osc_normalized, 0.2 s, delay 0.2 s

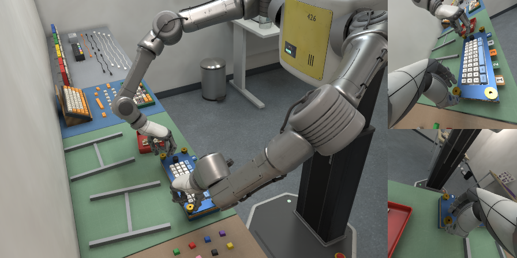R 594 -151 70, 1 1 -100, -87 49 0, 30, tips 15 28 134, 26 74 135, 7 73 135, -11 43 71. L 602 135 70, -1 0 -100, -51 86 1, 30, tips 15 -27 134, 26 -73 135, 7 -74 135, -11 -44 71. Base. Camera 825 830 854, -29 -77 -57, -92 39 -7

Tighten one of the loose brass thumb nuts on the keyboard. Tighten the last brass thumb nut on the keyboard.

[-0.005, -0.002, 0.000, -0.006, 0.002, 0.653, 0.42, 0.000, 0.000, 0.000, 0.000, 0.000, 0.000, 0.000, 0.000, 0.000, 0.000, 0.000, 0.000, 0.002, 0.005, 0.002, 0.008, -0.008, 0.656, 0.41, 0.000, 0.000, 0.000, 0.000, 0.000, 0.000, 0.000, 0.000, 0.000, 0.000, 0.000, 0.000, 0.000, 0.000, 0.000]
